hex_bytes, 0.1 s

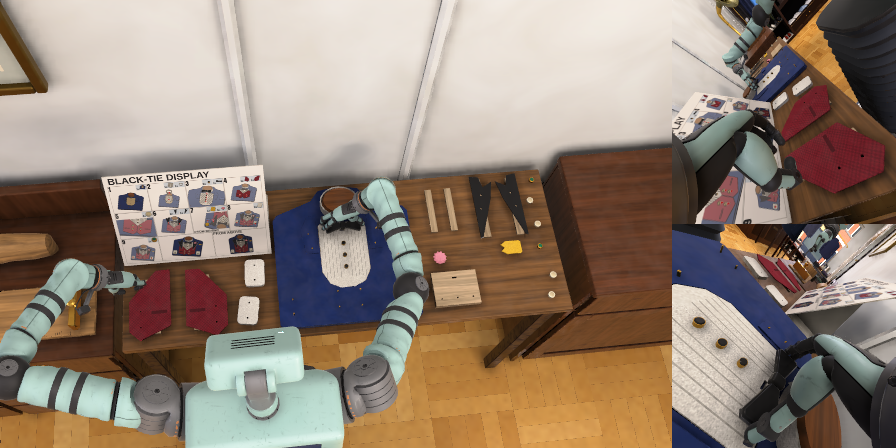R 76 1851 814, -4 100 -1, -99 -4 -10, 81, tips 14 -21 97, 18 90 104, 3 89 105. L -480 1761 579, 1 100 1, -95 1 -31, 11, tips 14 -23 91, 14 -56 92, 5 -36 62. Base. Camera 2761, 3 91 40, 100 -3 0

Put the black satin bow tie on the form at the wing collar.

801806800800800800000800800800800800800800800800800800800800800800DD1800800800800800800800800800800800800
